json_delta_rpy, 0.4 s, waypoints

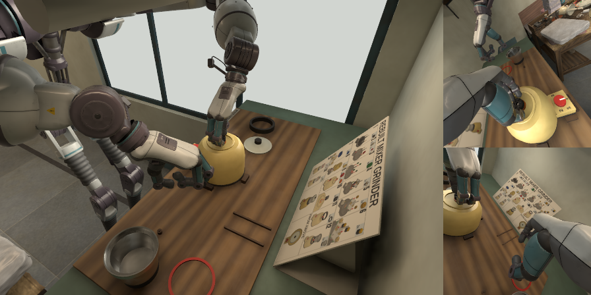R 744 -214 198, 0 0 -100, 86 51 0, 22, tips 24 29 133, 25 88 135, 9 54 93. L 695 45 170, -2 2 -100, -15 99 2, 33, tips 22 -31 153, 34 -84 154, 9 -84 154. Base. Camera 1026 -508 629, -40 67 -62, 87 50 -2

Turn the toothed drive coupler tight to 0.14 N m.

{"right": {"position": {"x": 0.5, "y": -1.1, "z": -0.6}, "thumb": {"thumb_x": -0.2, "thumb_y": 0.3, "thumb_z": 0.1}, "index": {"index_x": -0.2, "index_y": 0.1, "index_z": 0.0}, "middle": {"middle_x": 0.0, "middle_y": 0.0, "middle_z": 0.1}}, "left": {"position": {"x": 0.7, "y": -0.5, "z": 0.5}, "rotation": {"roll": -0.3, "pitch": -0.9, "yaw": 30.9}, "thumb": {"thumb_x": 0.1, "thumb_y": 0.2, "thumb_z": 0.0}, "index": {"index_x": 0.0, "index_y": 0.6, "index_z": 0.0}, "middle": {"middle_x": 0.0, "middle_y": -0.1, "middle_z": 0.0}}, "base": {"forward": -0.1, "left": 0.0, "turn_left": 0.0}}
